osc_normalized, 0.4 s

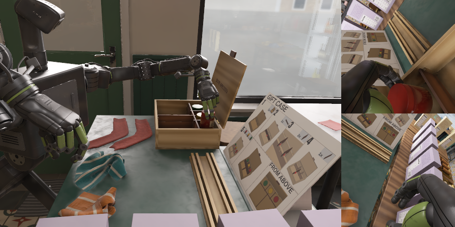R 321 -263 1051, -1 1 -100, 97 26 0, 28, tips 15 25 124, 24 69 125, 6 69 125, -10 40 66, -22 39 59. L 528 366 936, 24 10 -97, -37 93 1, 49, tips 15 -13 124, 24 -78 126, 6 -77 126, -10 -43 56, -22 -41 51. Base. Camera 666 -646 1347, -27 88 -38, 95 30 4

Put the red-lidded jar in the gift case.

[0.000, 0.000, 0.000, 0.000, 0.000, 0.000, 0.41, 0.000, 0.000, 0.000, 0.000, 0.000, 0.000, 0.000, 0.000, 0.000, 0.000, 0.000, 0.000, 0.000, 0.000, 0.000, -0.001, -0.001, -0.156, 0.000, 0.000, 0.000, 0.28, 0.000, 0.000, 0.000, 0.000, 0.000, 0.000, 0.000, 0.000, 0.000, 0.000, 0.000, 0.000, 0.000, 0.000, 0.000, 0.000, 0.000, 0.000]
